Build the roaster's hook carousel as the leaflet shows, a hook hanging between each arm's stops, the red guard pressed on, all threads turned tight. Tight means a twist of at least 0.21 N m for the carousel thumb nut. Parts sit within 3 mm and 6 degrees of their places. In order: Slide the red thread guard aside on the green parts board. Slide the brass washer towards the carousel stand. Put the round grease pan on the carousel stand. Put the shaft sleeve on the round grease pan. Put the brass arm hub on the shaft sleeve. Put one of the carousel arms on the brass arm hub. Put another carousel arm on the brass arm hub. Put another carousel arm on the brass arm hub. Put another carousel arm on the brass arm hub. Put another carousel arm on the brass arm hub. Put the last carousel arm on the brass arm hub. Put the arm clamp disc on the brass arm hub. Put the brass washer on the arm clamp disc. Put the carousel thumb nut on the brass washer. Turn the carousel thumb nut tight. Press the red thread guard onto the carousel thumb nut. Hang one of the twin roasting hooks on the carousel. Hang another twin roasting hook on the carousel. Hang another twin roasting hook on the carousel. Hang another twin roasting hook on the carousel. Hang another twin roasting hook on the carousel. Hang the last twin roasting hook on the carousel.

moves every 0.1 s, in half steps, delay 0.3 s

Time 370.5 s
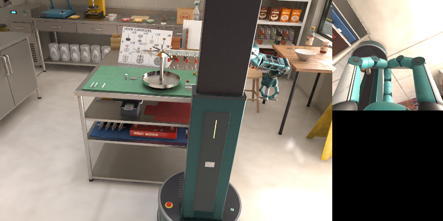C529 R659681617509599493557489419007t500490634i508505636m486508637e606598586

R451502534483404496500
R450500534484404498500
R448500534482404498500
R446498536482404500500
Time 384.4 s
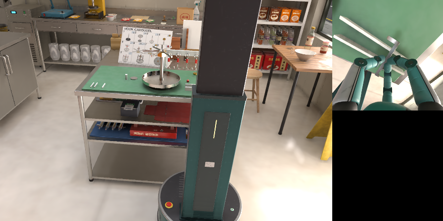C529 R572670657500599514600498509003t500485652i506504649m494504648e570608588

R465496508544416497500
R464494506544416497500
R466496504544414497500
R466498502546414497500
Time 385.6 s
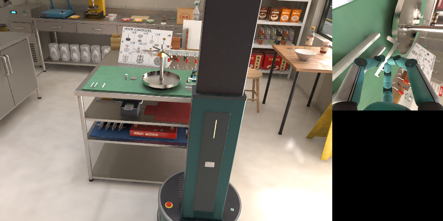C529 R549669660429560537473428564003t500485652i506504649m494504648e569608587

R485500496526452497500
R494500497514474498500
R498498498506492499500
hold
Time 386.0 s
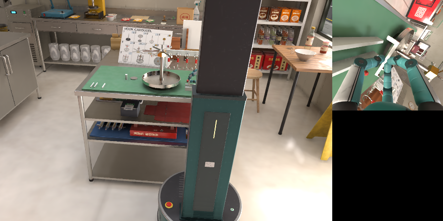C529 R543669658417555510446417516003t500485652i506504649m494504648e569607592

hold
R500512500
R500524500
R500526500
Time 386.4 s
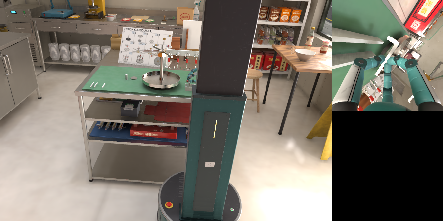C529 R542669657417556504445417504003t500485652i506504649m494504648e569607593

R500526500
R500526500
R500524500
R502514500
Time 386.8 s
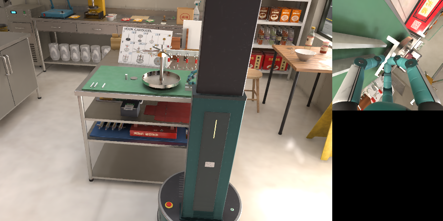C529 R542673657417555504445417504003t500485652i506504649m494504648e569607594

hold
hold
hold
hold
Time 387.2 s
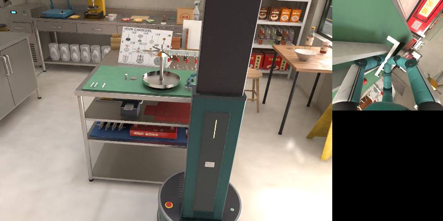C529 R542678657417555504445417504003t500485652i506504649m494504648e569606596

Rt500510495i494497496m506497496
Rt500496498i508505501m492505501
Rt500487500i518510504m482510504
Rt500486500i519511504m480511504
Rt500490501m486508503
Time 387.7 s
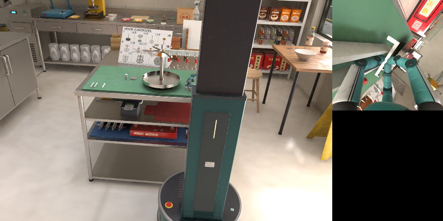C529 R542678657417556504445417504004t500484652i507504649m493504648e569606596

Rt500497501i505503501m494503501
hold
R502498500
R512488499
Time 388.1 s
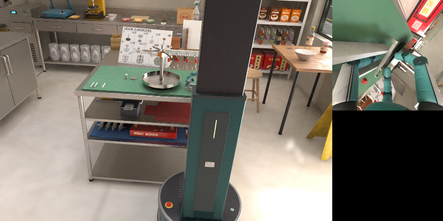C529 R542678657417556504445417504042t500470652i525514652m475515652e569606596

R524476499
R528470501498502498500
R526472501494508499500t500504500i497498500m502499500
R515478504483530496500t500506500i495497500m507496500
R503484508471554493500t500506500m508495500
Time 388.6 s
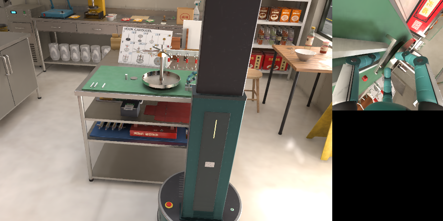C529 R545675657417556504445417504042t500470653i525515653m474515652e570606595

R495488511461572496500t500506500i495497500m504498500
R493492511458584501500t500502500i499499500
R491496511456588503500t500506498i493496497m506496497
R491498509456590505500t500502500i498499500m502499500
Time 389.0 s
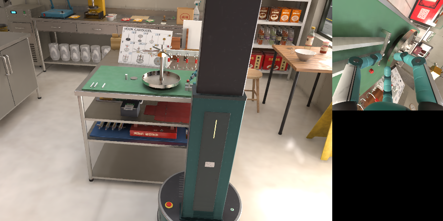C529 R549670659421559515445421527032t500476653i521512653m479512652e569607592

R493498509456590505500t500504498i495497498m504498498
R493498505454590505500t500508497i490494496m509495496
R492498503454590503500t500499501i501501501m499500501
R490500501454588503500t500496502
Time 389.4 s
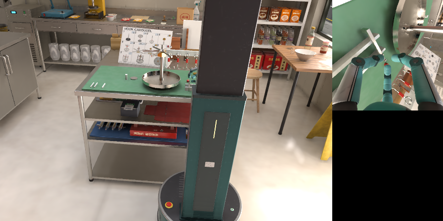C529 R547669662439568541481437576021t500482652i516509651m484509651e568608587

R490504497454588503500
R492504497454590503500
R491504493454590503500
R491504491454588503500
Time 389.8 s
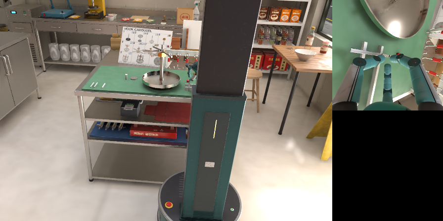C529 R546669662469583547540466585018t500482652i515509652m485509651e566608585

R491506489454588503500
R491508489456586501500
R493506491464572500500
R493504493474554501500
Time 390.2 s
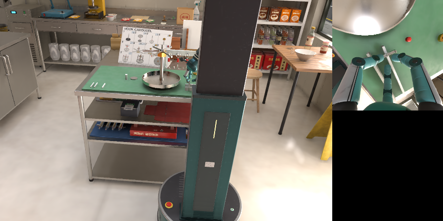C529 R545670661493596528587492548022t500481653i517510652m483510652e565608587

R497502494486530502500
hold
R500500498
hold
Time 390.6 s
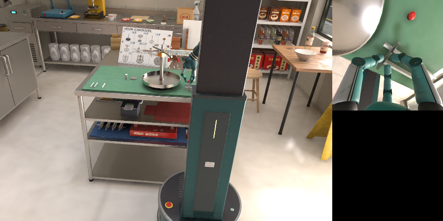C529 R543672658501600504600499501022t500481653i517510653m483510652e564607591

R500502500
R506512501
R508522501500502502500t500501500i499499500
R506524501m501500500
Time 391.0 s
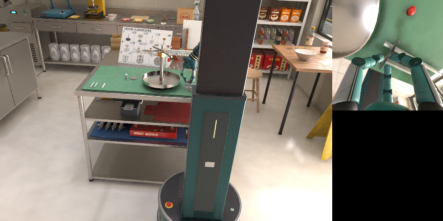C529 R543672657501600500600499493022t500481653i517510653m483510652e564607591

R504522500500502500500t500502500i498499500m502499500
R500518500t500503499i496498499m503498499
R500512500t500507497i491495496m509495496
R500506500t500501499i498499499m501499499
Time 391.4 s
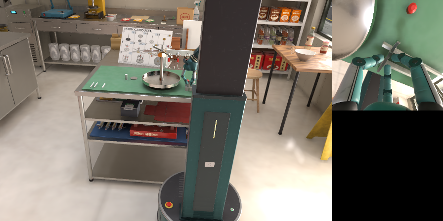C529 R544676658500600500600500492021t500481653i517510653m483510652e564607591

Rt500498501i503501501m498501501
Ri504502502m496502502
Rt500498501m499500502
Rt500503499i497498499m503498499
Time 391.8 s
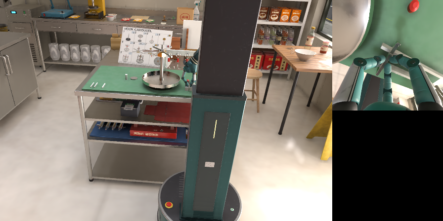C529 R544679658500600500600500492011t500485651i511507651m488507650e564607592

Rt500510495i489493494m511494494
Rt500516492i481489488m518489488
Rt500513494i486492492m513492492
Rt500515493i491494495m509495495
R500496500t500514493i489494493m510494494
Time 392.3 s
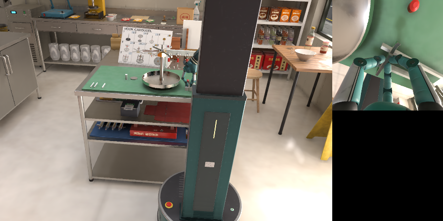C529 R544679658500600500600500492010t500485651i510506650m489506650e564607592

R500482500i488493492m511494493
R500468500t500515492
R500462500m512493492
R500464500i488493491
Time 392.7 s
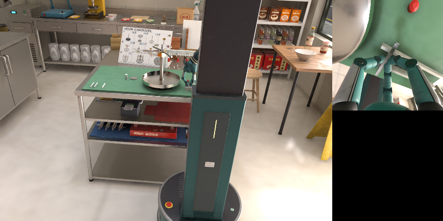C529 R544678658500600500600500492004t500485652i506504649m493504648e564607592

R500476500t500516492i487493491
hold
hold
hold
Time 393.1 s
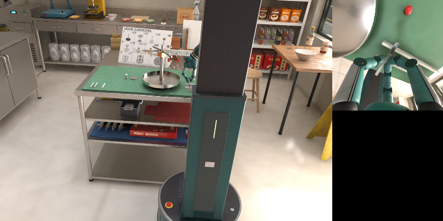C529 R544670658500600500600500492003t500485652i506504648m494504648e564607590

R495498511504478498500
R491498523505454493500
R486498534507432489500
R483498542507418487500
R479496545505408489500
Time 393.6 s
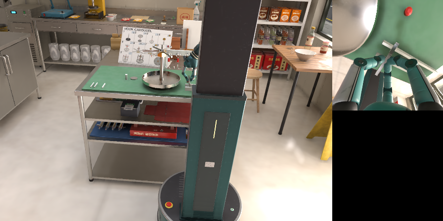C529 R544670658501600501600499498003t500485652i506504648m494504648e564607592

R479496545505404491500
R479496543503404494500
R478494539504404496500
R480494533502404498500
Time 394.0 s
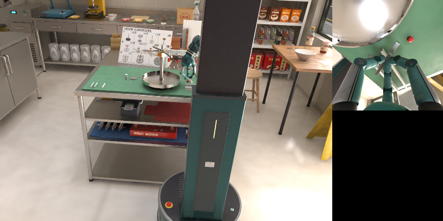C529 R540670667506599508584490554003t500485652i506504648m494504648e560602607

R481496526502404496500
R482496520501404494500
R483494512501404494500
R483488508502404496500
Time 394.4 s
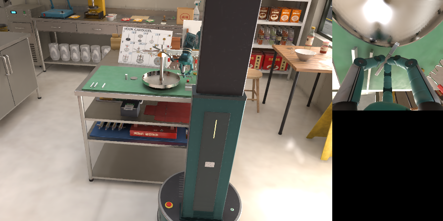C529 R536669676501599514526486595003t500485652i506504648m494504648e554593622

R483480506502404496500
R483470506504406496500
R482462504504406498500
R480448500502404498500
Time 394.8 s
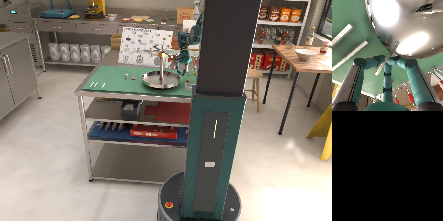C529 R533668679495599514464485592003t500485652i506504648m494504648e547588626

R477434495502404498500
R479422488504404498500
R480414484506404499500
R480412480510406499500
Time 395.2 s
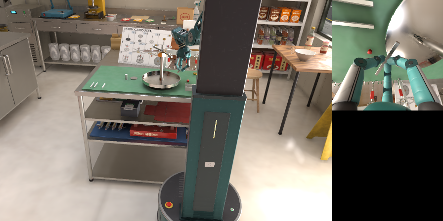C529 R529661680488599511412484545003t500485652i506504648m494504648e545592621

R479412478516406496500
R479416478519406494500
R479422478521406490500
R475434479522408483500
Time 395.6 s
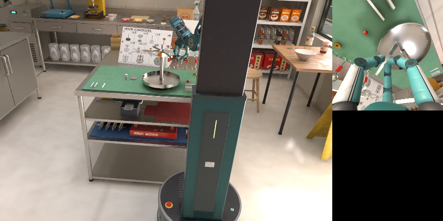C529 R524643678484599504404486475003t500485652i506504648m494504648e545597612

R474448481524412479500
R474466487522424477500
R479482492518438480500
R487500495511460487500
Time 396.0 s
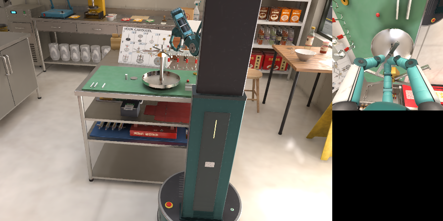C529 R519624672488599510450503413003t500485652i506504648m494504648e546601604

R494516497505480491500
R498514500
hold
R500500500500500502500
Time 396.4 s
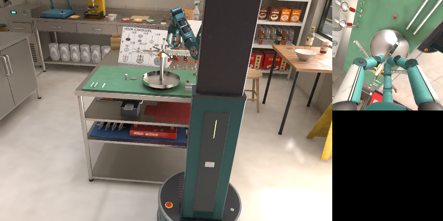C529 R514619671497598519496519402003t500485652i506504648m494504648e547604598

R500500498
hold
hold
R500502500
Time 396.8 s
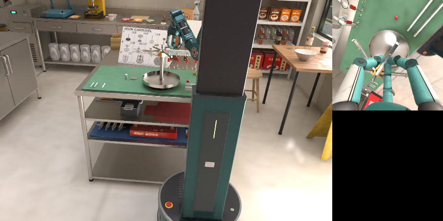C529 R514621671497598520499520402003t500485652i506504648m494504648e548604597

R498504500500502498500
R498508500
R498512500
R498516498
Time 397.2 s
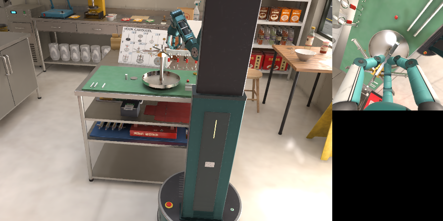C529 R514622670497598520499520402003t500485652i506504648m494504648e548604597

R496516498
R498518500
R498520500
R500514500
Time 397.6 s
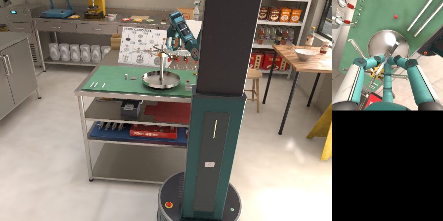C529 R513624670498598520498520402003t500485652i506504648m494504648e548604596

hold
hold
hold
Rt500508496i493496496m506496496
